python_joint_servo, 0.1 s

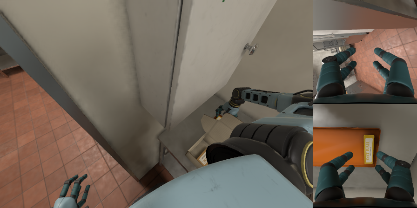R joints -51 78 15 70 96 -53 -39, 255 -646 94, -1 0 -100, 98 18 -1, 51, tips 19 -34 131, 19 34 131, -19 34 131, -19 -34 131. L joints -24 78 -43 133 -48 -31 96, 334 200 156, 72 -38 -58, -51 26 -82, 40, tips 19 28 131, 19 -28 131, -19 -28 131, -19 28 131. Torso joints 859. Base. Head -31 50. Camera 122 -39 754, 54 -33 -77, -52 -85 0
right.servo_j([-0.885, 1.365, 0.257, 1.224, 1.670, -0.929, -0.679])
right.gripper.move(0.051)
right.move_thumb(0.019, -0.034, 0.131)
right.move_index(0.019, 0.034, 0.131)
right.move_middle(-0.019, 0.034, 0.131)
right.move_ring(-0.019, -0.034, 0.131)
left.servo_j([-0.414, 1.356, -0.754, 2.313, -0.838, -0.543, 1.679])
left.gripper.move(0.040)
left.move_thumb(0.019, 0.028, 0.131)
left.move_index(0.019, -0.028, 0.131)
left.move_middle(-0.019, -0.028, 0.131)
left.move_ring(-0.019, 0.028, 0.131)
torso.move(0.859)
base.move(0.000, 0.000, 0.000)
head.move(-0.549, 0.881)

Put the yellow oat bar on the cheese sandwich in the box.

right.servo_j([-0.880, 1.365, 0.252, 1.222, 1.673, -0.927, -0.680])
right.gripper.move(0.052)
left.servo_j([-0.411, 1.354, -0.754, 2.311, -0.832, -0.541, 1.675])
left.move_index(0.019, -0.029, 0.131)
left.move_middle(-0.019, -0.029, 0.131)
left.move_ring(-0.019, 0.029, 0.131)
base.move(0.000, 0.000, -0.001)
head.move(-0.547, 0.880)
